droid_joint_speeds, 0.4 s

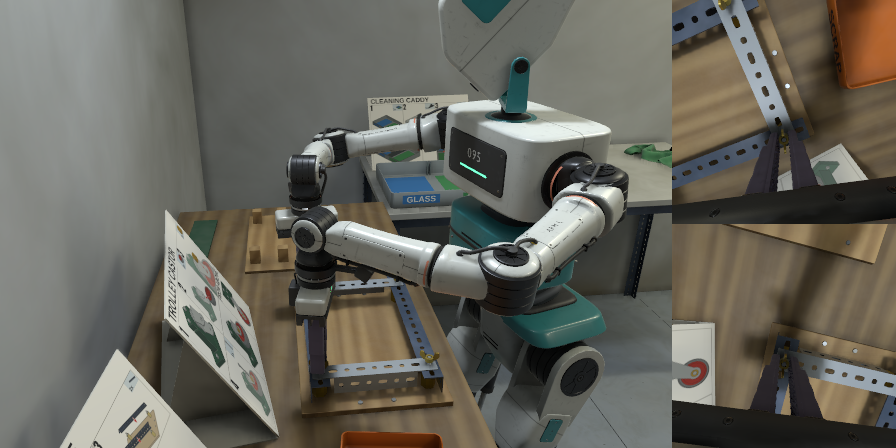R joints 78 30 -76 96 -100 99 163, 471 -122 80, 0 0 -100, -99 15 0, 14. L joints 82 30 -78 78 -99 95 -160, 545 170 80, 0 -1 -100, 46 89 0, 14. Torso joints 375. Base. Camera 797 987 728, -30 -86 -41, -94 34 -2

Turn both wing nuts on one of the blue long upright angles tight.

[-0.01, 0.01, 0.01, 0.01, -0.01, 0.00, 0.08, 0.66, 0.00, 0.00, 0.00, 0.01, 0.01, 0.00, -0.11, 0.66, 0.000, 0.000, 0.000, 0.000]
